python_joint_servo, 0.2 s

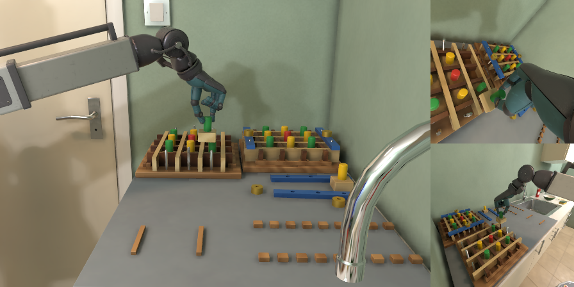R joints -9 103 220 5 -67 -9, 823 155 1087, -1 -1 -100, 95 30 -1, 1, tips 15 32 121, 16 63 122, 7 32 70, -8 28 65, -17 31 57. Torso joints 629. Base. Camera 555 -880 1338, 26 92 -29, 96 -27 1
arm.servo_j([-0.158, 1.800, 0.220, 0.091, -1.169, -0.161])
arm.gripper.move(0.001)
arm.move_thumb(0.015, 0.032, 0.121)
arm.move_index(0.016, 0.063, 0.122)
arm.move_middle(0.007, 0.032, 0.070)
arm.move_ring(-0.008, 0.028, 0.065)
arm.move_little(-0.017, 0.031, 0.057)
torso.move(0.629)
base.move(0.000, 0.000, 0.000)

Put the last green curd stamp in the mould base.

arm.servo_j([-0.225, 1.791, 0.245, 0.057, -1.145, -0.100])
arm.gripper.move(0.000)
arm.move_thumb(0.016, 0.046, 0.116)
arm.move_index(0.018, 0.048, 0.118)
arm.move_middle(0.007, 0.032, 0.071)
arm.move_ring(-0.008, 0.028, 0.064)
